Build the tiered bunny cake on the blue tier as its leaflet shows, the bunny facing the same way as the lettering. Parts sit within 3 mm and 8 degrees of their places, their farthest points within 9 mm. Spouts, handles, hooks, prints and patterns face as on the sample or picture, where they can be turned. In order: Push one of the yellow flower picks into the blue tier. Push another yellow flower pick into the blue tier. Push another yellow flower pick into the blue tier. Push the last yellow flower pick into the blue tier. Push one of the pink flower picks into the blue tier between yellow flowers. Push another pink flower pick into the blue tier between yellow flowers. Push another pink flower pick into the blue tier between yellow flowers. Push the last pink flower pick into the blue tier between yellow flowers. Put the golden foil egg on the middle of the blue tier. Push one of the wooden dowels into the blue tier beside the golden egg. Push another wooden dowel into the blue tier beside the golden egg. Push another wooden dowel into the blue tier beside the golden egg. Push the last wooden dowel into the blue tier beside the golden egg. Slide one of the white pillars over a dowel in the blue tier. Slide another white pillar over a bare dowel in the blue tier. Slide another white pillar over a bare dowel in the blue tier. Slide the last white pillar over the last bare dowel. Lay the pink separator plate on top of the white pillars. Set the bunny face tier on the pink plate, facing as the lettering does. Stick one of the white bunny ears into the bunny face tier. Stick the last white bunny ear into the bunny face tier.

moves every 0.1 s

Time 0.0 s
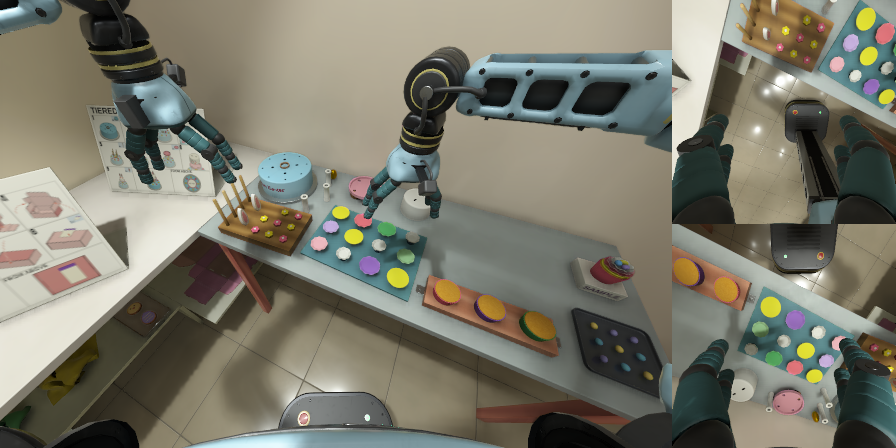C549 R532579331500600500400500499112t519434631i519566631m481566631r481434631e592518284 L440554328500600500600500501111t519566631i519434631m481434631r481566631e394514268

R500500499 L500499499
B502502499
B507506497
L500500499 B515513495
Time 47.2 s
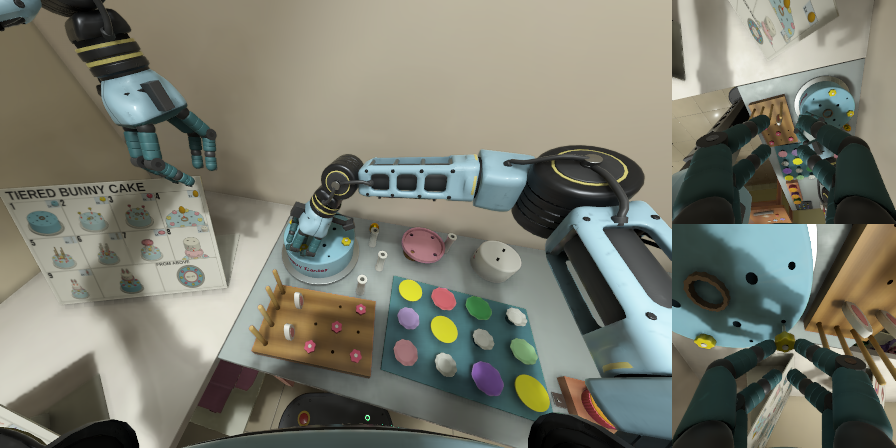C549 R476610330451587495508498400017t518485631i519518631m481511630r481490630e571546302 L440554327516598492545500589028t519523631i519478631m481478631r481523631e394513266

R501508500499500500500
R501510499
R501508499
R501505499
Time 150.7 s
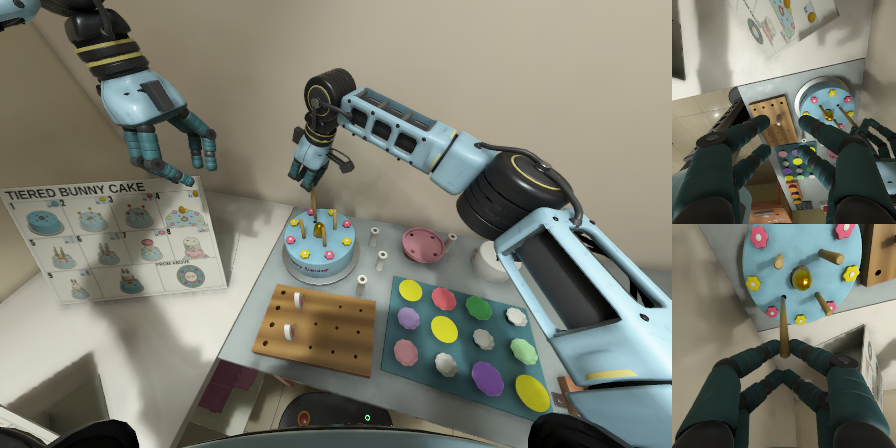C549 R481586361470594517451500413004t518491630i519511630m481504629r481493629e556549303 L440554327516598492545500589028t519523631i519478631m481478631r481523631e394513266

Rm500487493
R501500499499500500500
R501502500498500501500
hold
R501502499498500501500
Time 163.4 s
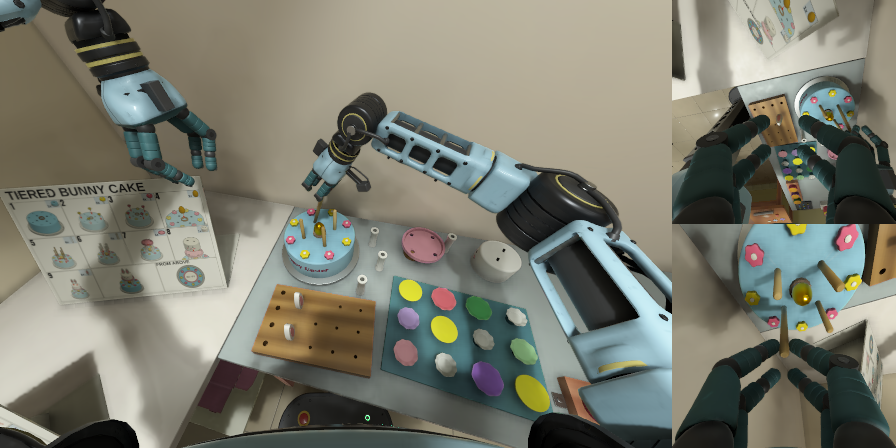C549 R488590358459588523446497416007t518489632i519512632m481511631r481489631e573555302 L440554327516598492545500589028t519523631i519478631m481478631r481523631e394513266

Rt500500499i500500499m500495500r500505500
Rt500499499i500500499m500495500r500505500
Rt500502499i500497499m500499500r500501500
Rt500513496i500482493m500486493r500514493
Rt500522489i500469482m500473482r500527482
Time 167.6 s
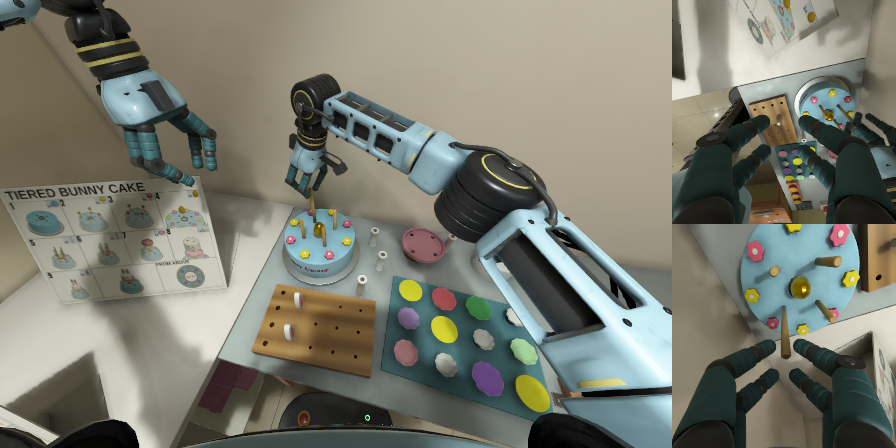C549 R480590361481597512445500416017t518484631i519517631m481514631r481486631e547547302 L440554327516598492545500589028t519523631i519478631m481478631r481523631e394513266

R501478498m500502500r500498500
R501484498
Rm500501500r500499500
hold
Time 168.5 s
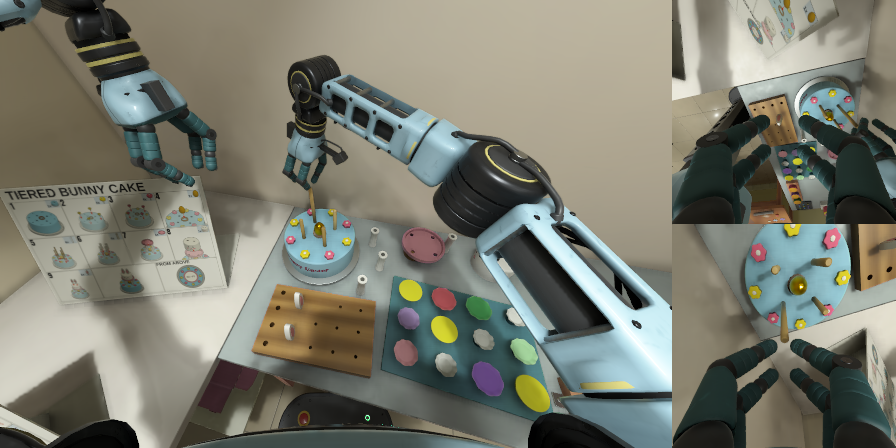C549 R480584361481597512446500416011t518487631i519513631m481513631r481487631e545544302 L440554327516598492545500589028t519523631i519478631m481478631r481523631e394513266

Rt500504500i500495500m500496500r500504500
R501500498i500495500m500496500r500504500
Rt500504500i500495500m500496500r500504500
Rt500504500i500495500m500496500r500504500
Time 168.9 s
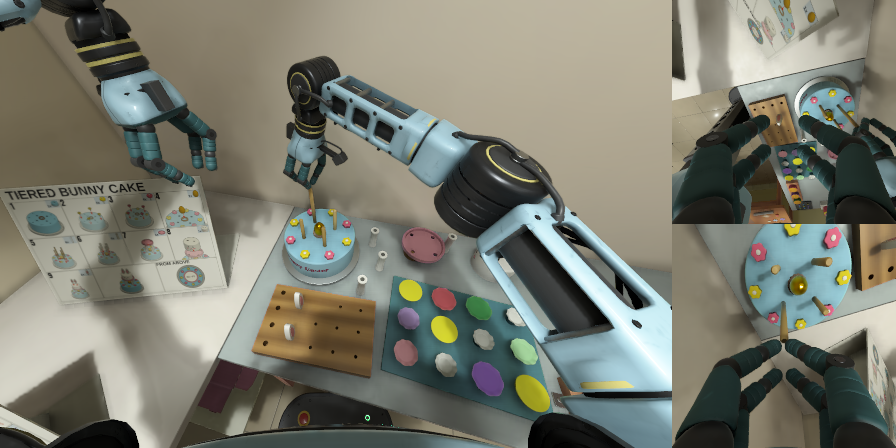C549 R480584361481597513446501416001t518491631i519508631m481509631r481491631e546544302 L440554327516598492545500589028t519523631i519478631m481478631r481523631e394513266

Rt500504500i500496500m500496500r500504500
R501503499t500504500m500496500r500504500
R501506499t500506498i500490496m500491496r500509496
R502511499t500503498i500493497m500494497r500506497
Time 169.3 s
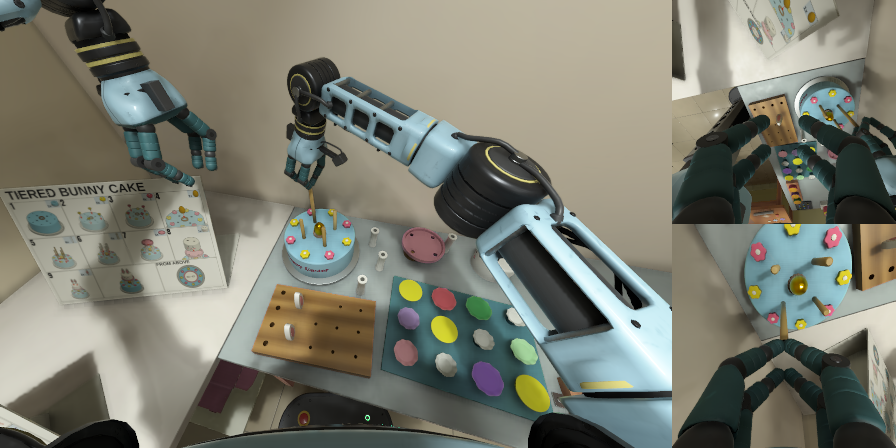C549 R480585361481597513446501416000t518494631i519506632m481506631r481494631e546545302 L440554327516598492545500589028t519523631i519478631m481478631r481523631e394513266

R502513499t500503498i500493497
R503519499t500507497i500488494m500488495r500512495
R502525500t500517491i500475485m500475485r500525485
R502530500t500526484i500464472m500464472r500536472
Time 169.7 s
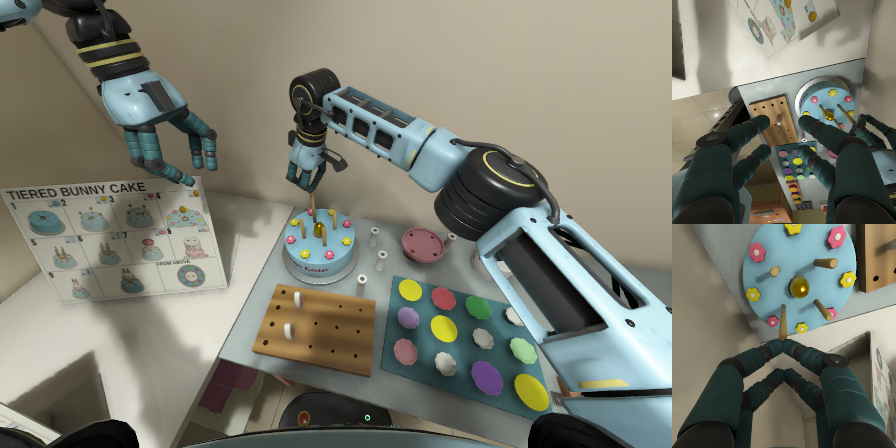C549 R480589362481597513446501416000t518493630i519504630m481505631r481495631e546547303 L440554327516598492545500589028t519523631i519478631m481478631r481523631e394513267

R501531500m500464472r500536472
R501531500
R502529500
R502522500
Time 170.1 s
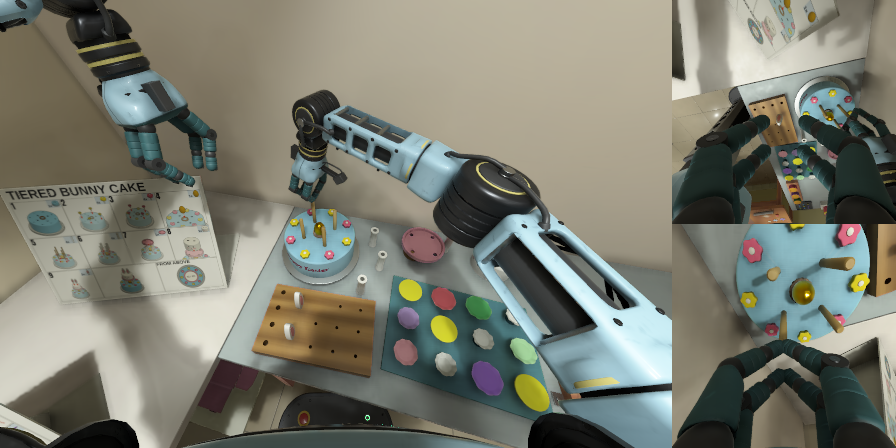C549 R481598362481597513446501416000t518494630i519504630m481505630r481495630e547551303 L440554327516598492545500589028t519523631i519478631m481478631r481523631e394513267

hold
hold
hold
R502495499t501521487i500469476m500469476r500531476
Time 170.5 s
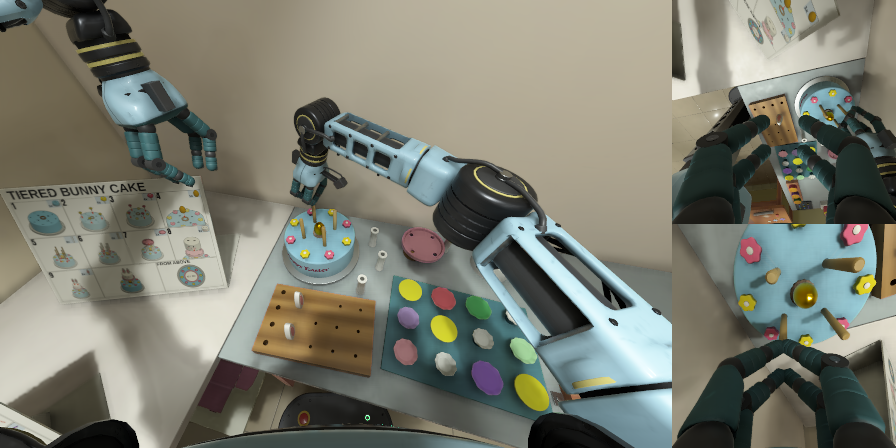C549 R481600362482597513446501416000t518494630i519504630m481505630r481495630e547552303 L440554327516598492545500589028t519523631i519478631m481478631r481523631e394513267

R505484499t501505496i500488491m500488491r500512491
R517476498t501485501i500515500m500514500r500486500
R531472495500499501500t500478501i500524501m500523501r500477501
R548481492501498502500m500522502r500478502
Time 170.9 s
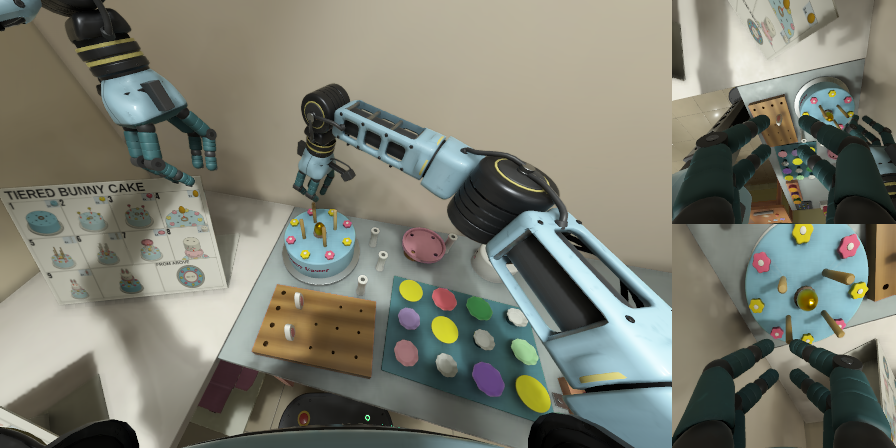C549 R486593361481597513446501416024t519478631i519518631m481519631r481482631e553550303 L440554327516598492545500589028t519523631i519478631m481478631r481523631e394513266

R561493491i500515501
R567508492500497502500t500496500
R568519492500497501500
R564530492500497501500
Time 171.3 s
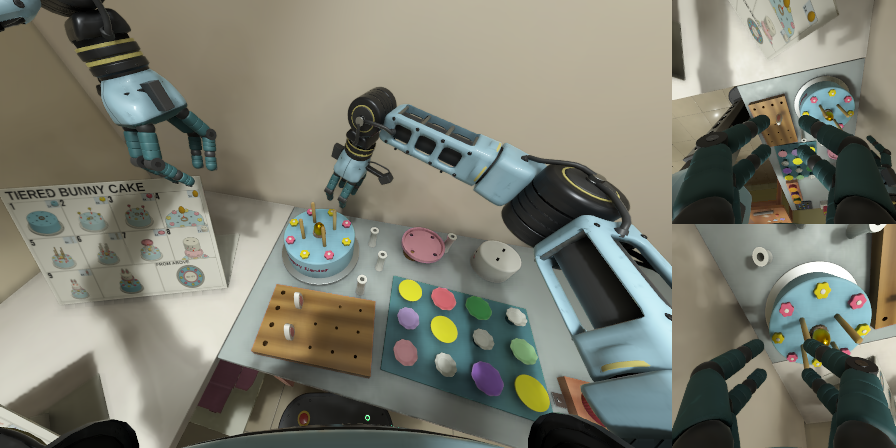C549 R506595359479597514449501414040t519472631i519528631m481528631r481472631e573552302 L440553327516598492545500589028t519523631i519478631m481478631r481523631e393513266

R560538492
R551547493500498501500
R541552494
R527549496
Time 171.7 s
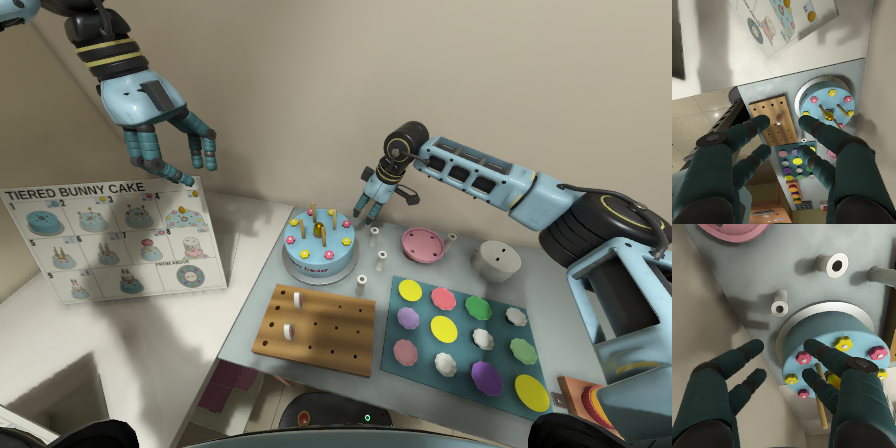C549 R522610357477596514450500413040t519472631i519528631m481528631r481472631e588559296 L440553327516598492545500589028t519523631i519478631m481478631r481523631e393513266

R516540497
R507525498
hold
R501504498
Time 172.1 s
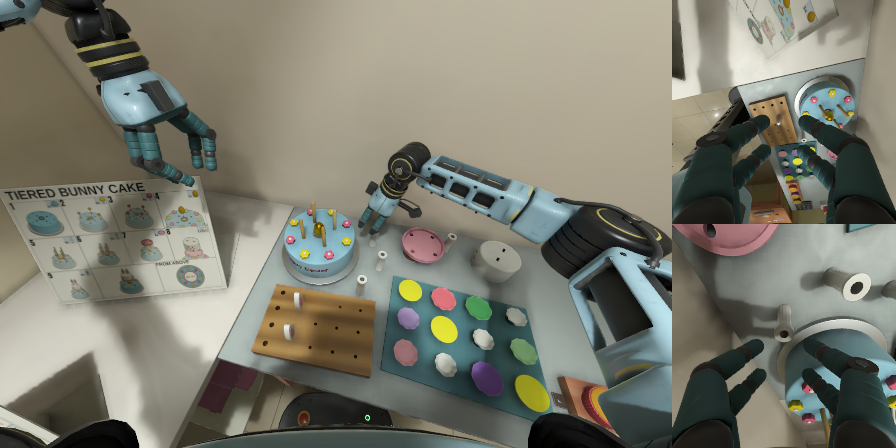C549 R524619357477596513450500413040t519472631i519528631m481528631r481472631e591563294 L440554327516598492545500589028t519523631i519478631m481478631r481523631e394513266

hold
hold
R500499499500499500500
hold
hold
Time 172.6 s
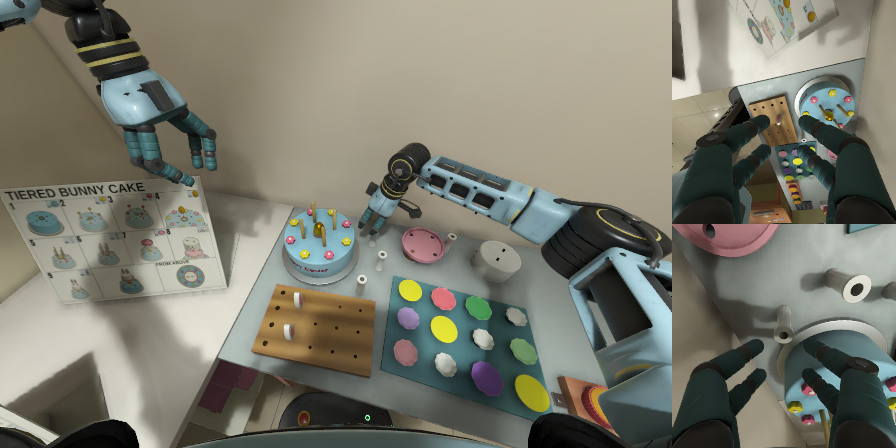C549 R525619356477597513451500413040t519472631i519528631m481528631r481472631e591563294 L440554327516598492545500589028t519523631i519478631m481478631r481523631e393513266

hold
R500507499t500505500i500495500m500495500r500505500
R501514500
R501520500i500495500m500495500r500505500
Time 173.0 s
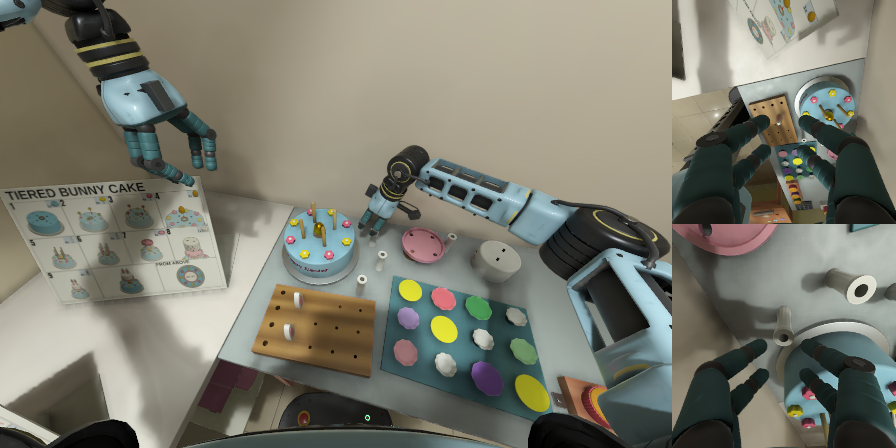C549 R524621357477596513451500413033t519476631i519524631m481524631r481476631e590564294 L440554327516598492545500589028t519523631i519478631m481478631r481523631e394513266

R501520499t500504500i500495500m500495500r500505500
R500517499t500504500i500495500m500495500r500505500
R500512499t500504500i500495500m500495500r500505500
R500507499t500504500i500495500m500495500r500505500
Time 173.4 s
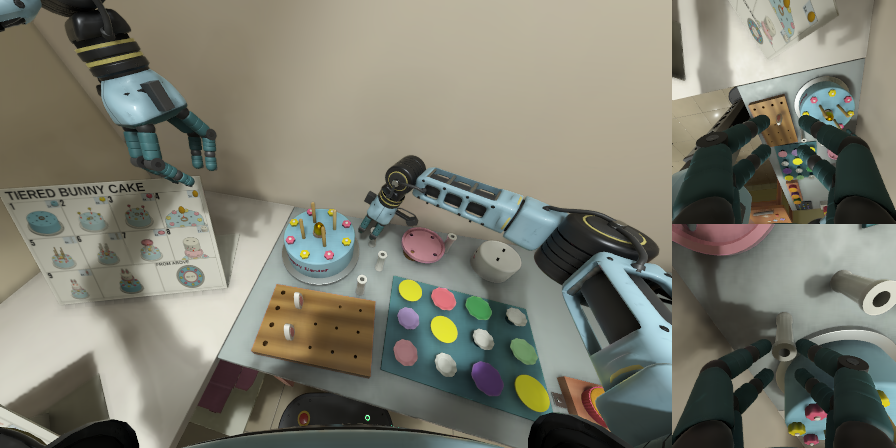C549 R524627357477597513451500413023t519480631i519519631m481519631r481481631e590566294 L440554327516598492545500589028t519523631i519478631m481478631r481523631e394513266

Rt500504500i500495500m500495500r500505500
Rt500504500i500495500m500495500r500505500
Rt500504500i500495500m500495500r500505500
Rt500499500i500501500m500495500r500505500
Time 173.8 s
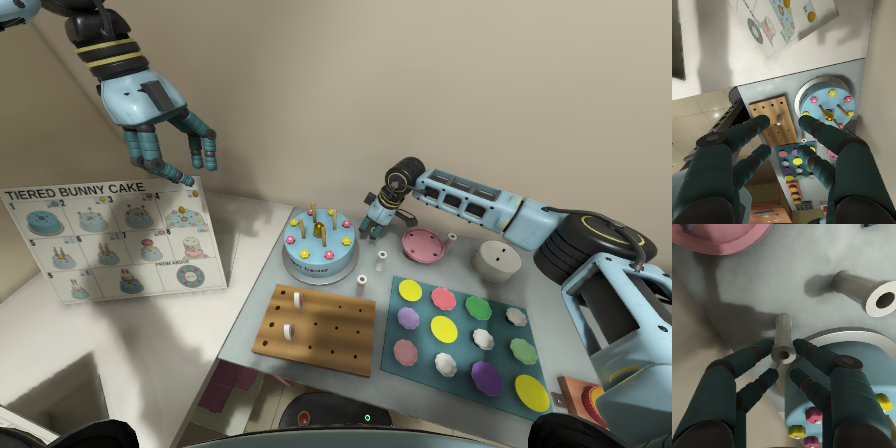C549 R524627357477597513451500413016t519484631i519516632m481513631r481487631e590567294 L440554327516598492545500589028t519523631i519478631m481478631r481523631e394513266

R501497499i500501500m500495500r500505500
R500487499m500495500r500505500
R499472498m500495500r500505500
R496454498m500495500r500505500
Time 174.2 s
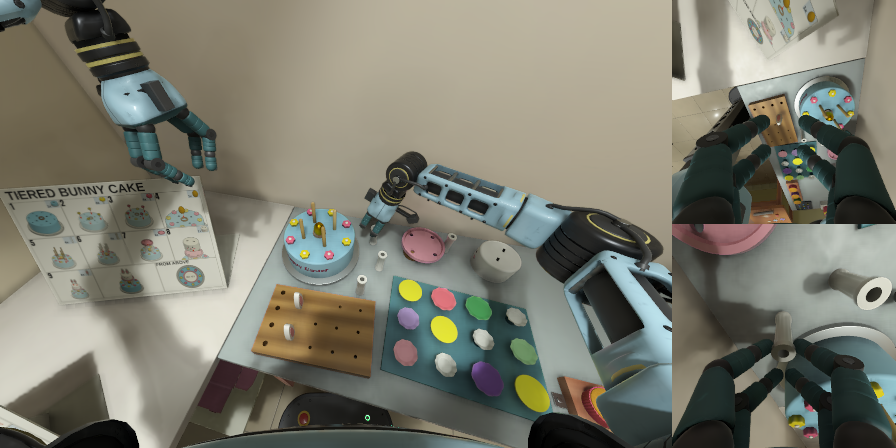C549 R524622357477596513451500413019t519482631i519517631m481508631r481492631e590566294 L440554327516598492545500589028t519523631i519478631m481478631r481523631e393513266

R492440496t500502499i500495498m500497498r500503498
R485432496t500506498i500490496m500492496r500507496
R477430494t500504500i500497500m500497500r500503500
R468433492t500501500i500497499m500496499r500504499
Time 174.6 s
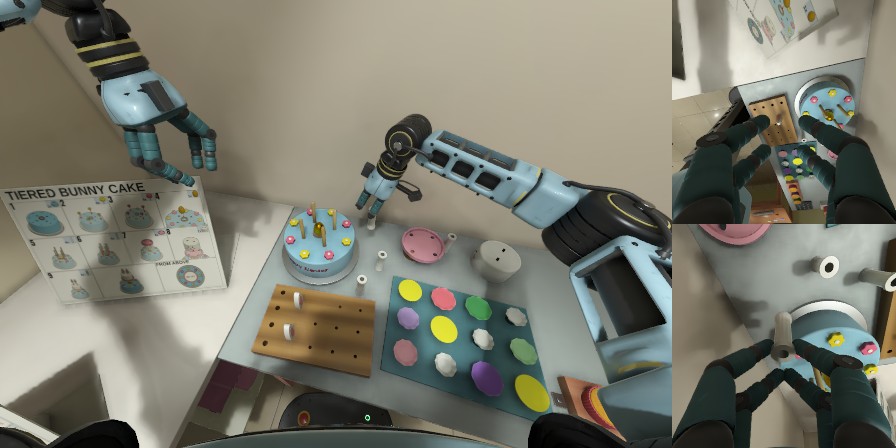C549 R519601356477596513451500413016t519484631i519515631m481507631r481493631e589558296 L440554327516598492545500589028t519523631i519478631m481478631r481523631e393513266

R460437491t500504498i500492497m500491496r500509496
R451445489t500507497i500486494m500487493r500514493
R444453487i500487495
R437464485m500487494
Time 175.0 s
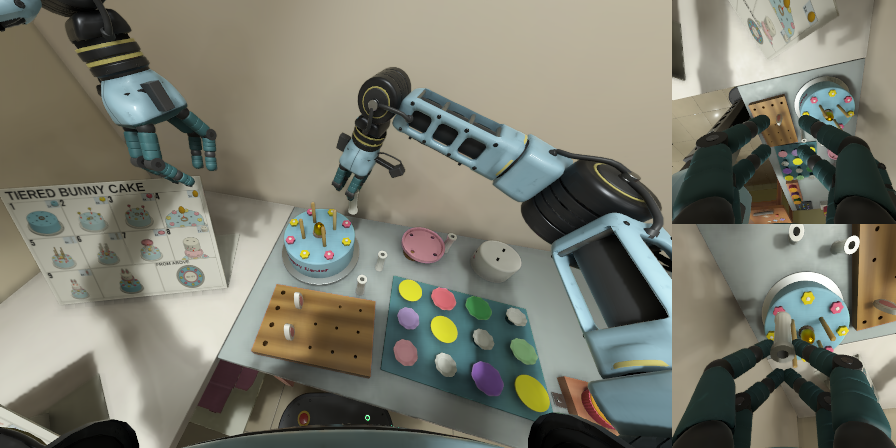C549 R504584353478597513451500413014t519484630i519514630m481505631r481494631e578549300 L440554327516598492545500589028t519523631i519478631m481478631r481523631e394513266

R432475484
R430488484i500489496
R432499485
R445509487
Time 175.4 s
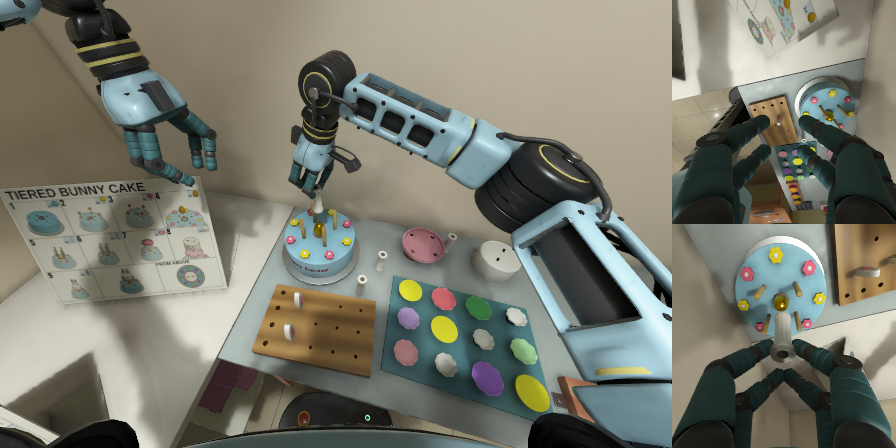C549 R484580349478597513451500413014t519484630i519514630m481505631r481494631e561545303 L440554327516598492545500589028t519523631i519478631m481478631r481523631e394513266

R461515490
R479514494
hold
hold
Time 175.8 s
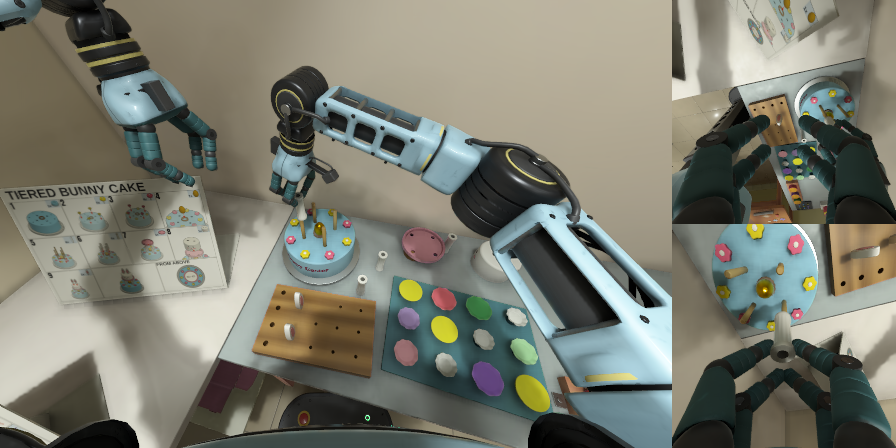C549 R474584346478597513451500413014t519484630i519514630m481505631r481494631e553546303 L440554327516598492545500589028t519523631i519478631m481478631r481523631e394513266

hold
hold
R499501498500500502500
R499502498500500503500
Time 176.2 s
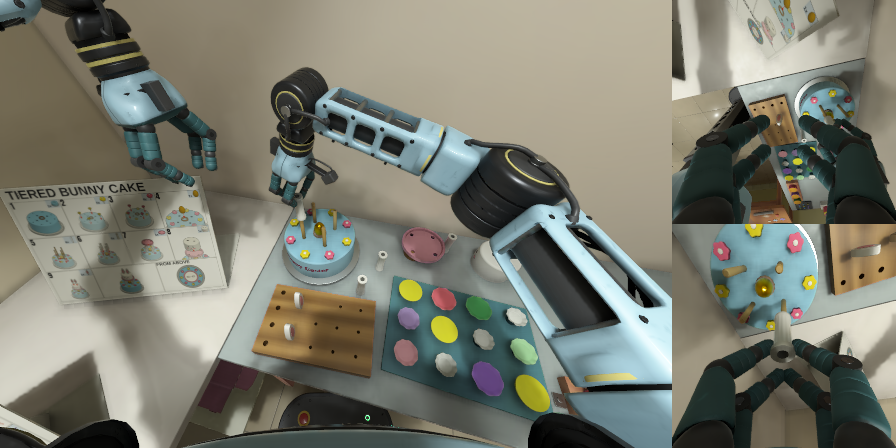C549 R474585346477596513451500413014t519484630i519514630m481505631r481494631e553546303 L440554327516598492545500589028t519523631i519478631m481478631r481523631e394513266

hold
R501501499
R501504499
R501509499
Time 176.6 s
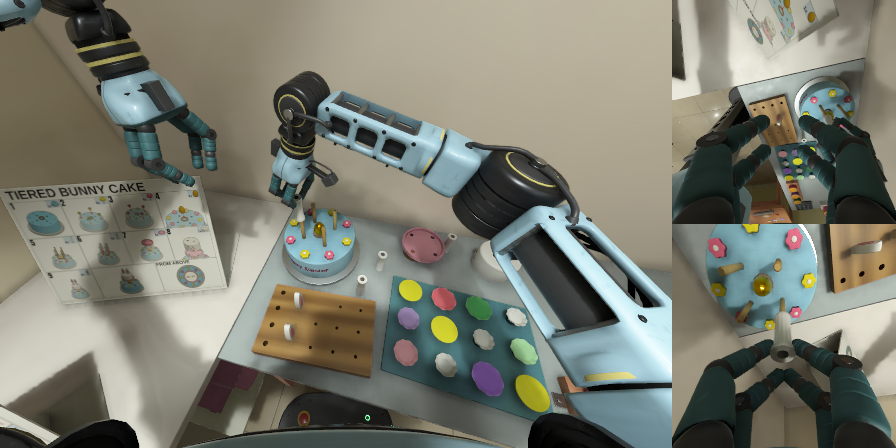C549 R473586346475596513451499413014t519484630i519514630m481505631r481494631e553547303 L440554327516598492545500589028t519523631i519478631m481478631r481523631e394513266

R501514498
R501517499
R501524499
R501532499
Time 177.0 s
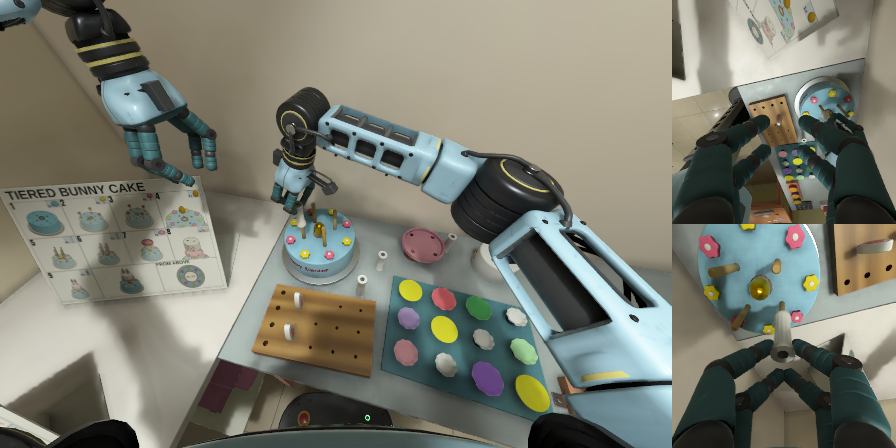C549 R473592346475596513451499413014t519484630i519514630m481505631r481494631e554550303 L440554327516598492545500589028t519523631i519478631m481478631r481523631e394513266

R501537499
R501537499
R501530499
R501521499
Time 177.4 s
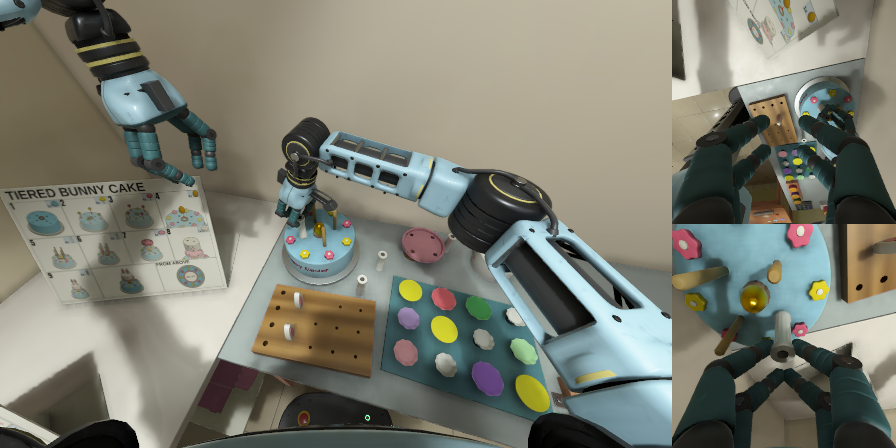C549 R473603346475596513451499413014t519484630i519514630m481505631r481494631e554555303 L440554327516598492545500589028t519523631i519478631m481478631r481523631e394513266

R501512498
hold
hold
hold
R501500499500501500500t500505498i500492497m500490495r500510495
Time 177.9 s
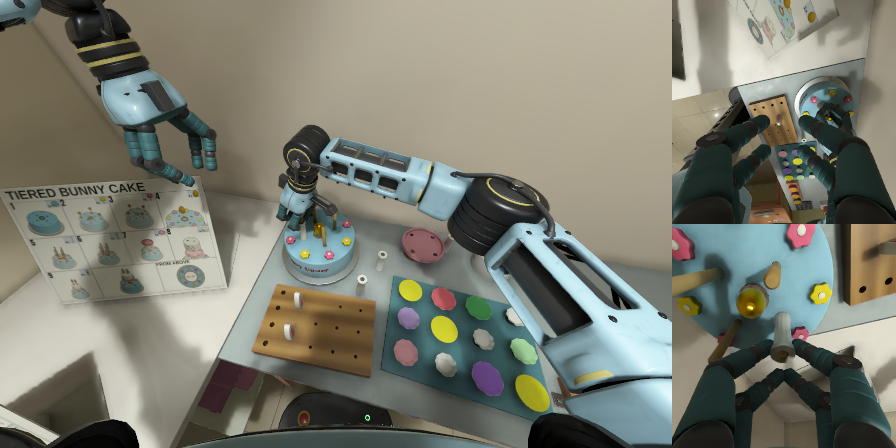C549 R473605346475596513451499413014t519484630i519514630m481505631r481494631e555557303 L440554327516598492545500589028t519523631i519478631m481478631r481523631e394513266

Rt500502499i500497499m500497498r500503498
Rt500499500i500501500m500501500r500499500
R501498499t500497500i500503500m500503500r500497500
R501489499t500495500i500505500m500505500r500495500
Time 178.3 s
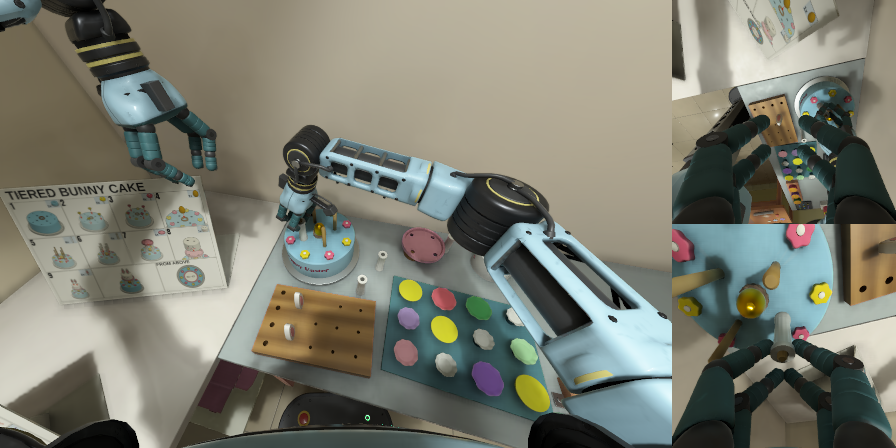C549 R473605346475596513450499413017t519482630i519516631m481507631r481492631e555557303 L440554327516598492545500589028t519523631i519478631m481478631r481523631e394513266

R502478498t500484501i500516500m500521500r500480500
R507469494t500488501i500512500r500480500
R515467489t500494500i500508500
R528472479t500501500
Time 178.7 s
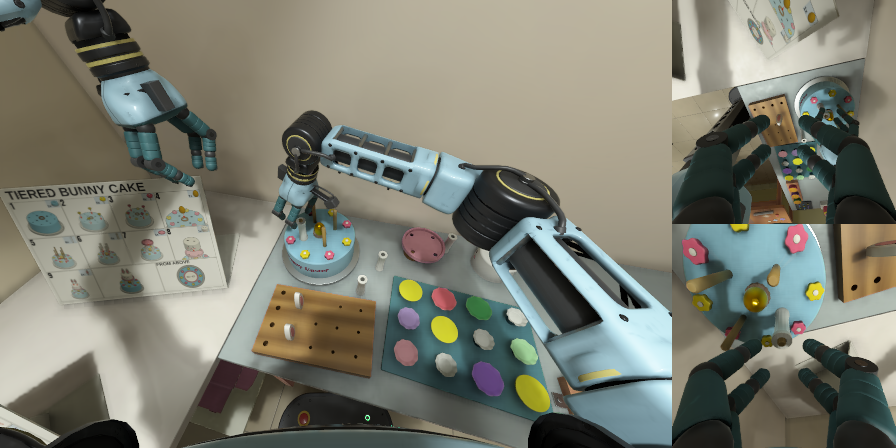C549 R475598345475596513450499413042t519470631i519528631m481526631r481474631e557553303 L440554327516598492545500589028t519523631i519478631m481478631r481523631e394513266

R541481470500500499500
R549493463r500499500
R553503460
R553513460499499499500
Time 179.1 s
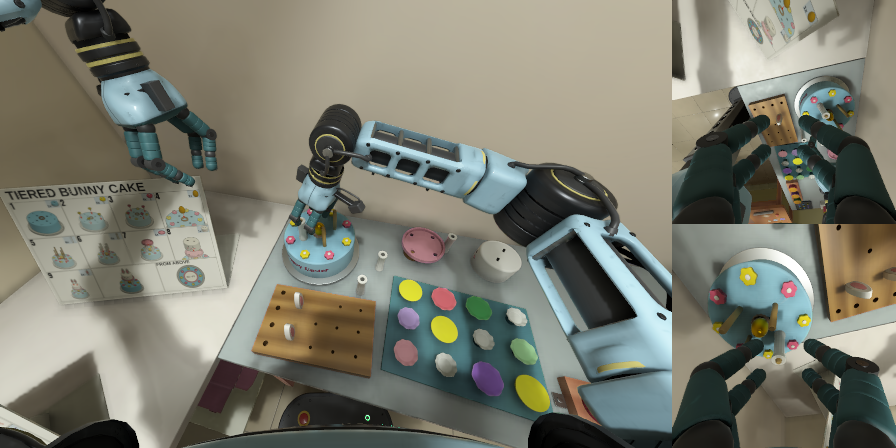C549 R488593335476596514450500413041t519471631i519528631m481528631r481471631e573552302 L440554327516598492545500589028t519523631i519478631m481478631r481523631e394513266

R552522461
R550530462499500498500
R546537465
R539544470
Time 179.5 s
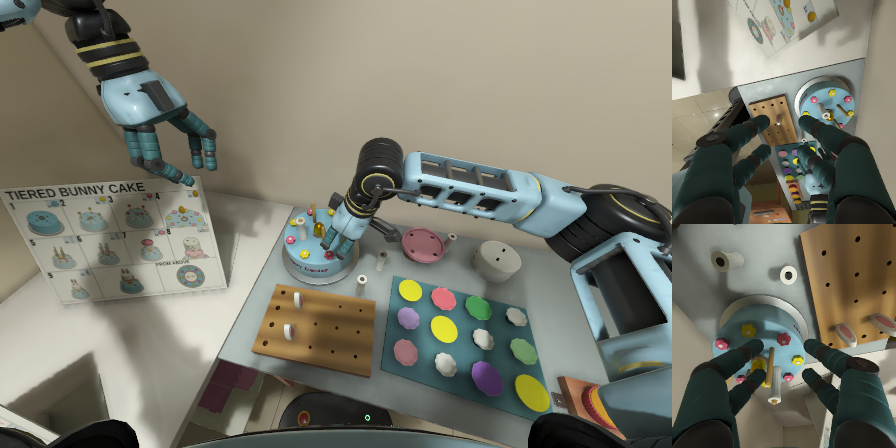C549 R504602324476596514450501413041t519471631i519528631m481528631r481471631e590557296 L440554327516598492545500589028t519523631i519478631m481478631r481523631e394513266

R531548476
R521545483
R512537489499499499500
R506524494
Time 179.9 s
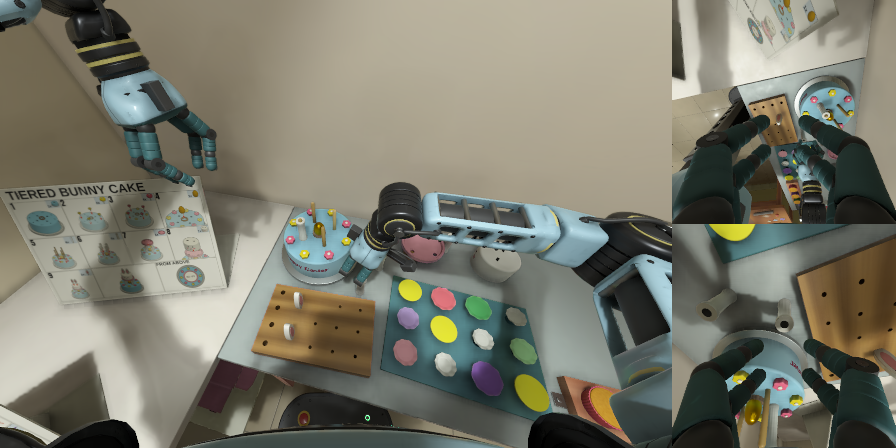C549 R511616318477596514450500413041t519471631i519528631m481528631r481471631e598563290 L440554327516598492545500589028t519523631i519478631m481478631r481523631e393513266

hold
hold
hold
hold
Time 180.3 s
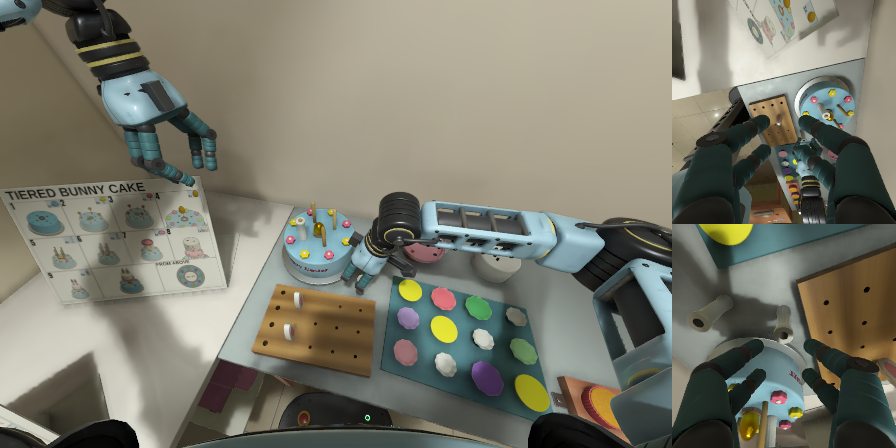C549 R512619317478597513451500413041t519471631i519528631m481528631r481471631e598564289 L440554327516598492545500589028t519523631i519478631m481478631r481523631e394513266

R500507499t500505500i500496500m500495500r500505500
R500514500
R500519500t500505500i500496500m500495500r500505500
R500520499t500505500i500496500m500495500r500505500
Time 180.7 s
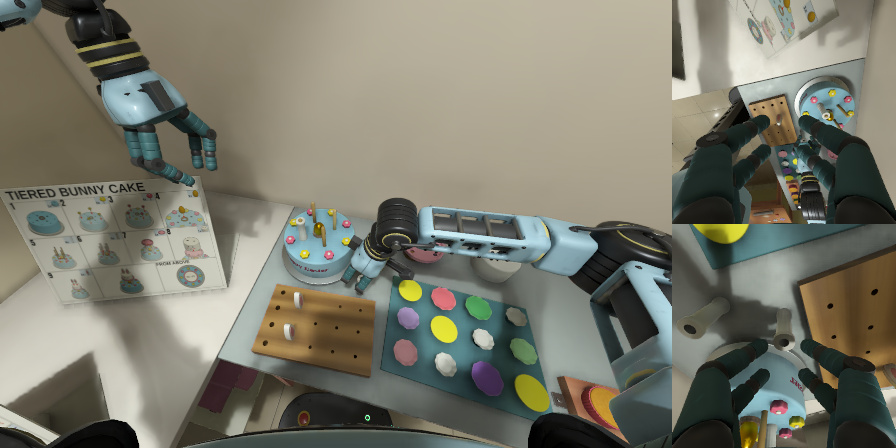C549 R512623318478597513451500413032t519477631i519524631m481523631r481476631e598566289 L440554327516598492545500589028t519523631i519478631m481478631r481523631e394513266

R500516499t500505500i500496500m500495500r500505500
R500512498t500505500i500496500m500495500r500505500
R501507499t500505500i500496500m500495500r500505500
Rt500505500i500496500m500495500r500505500
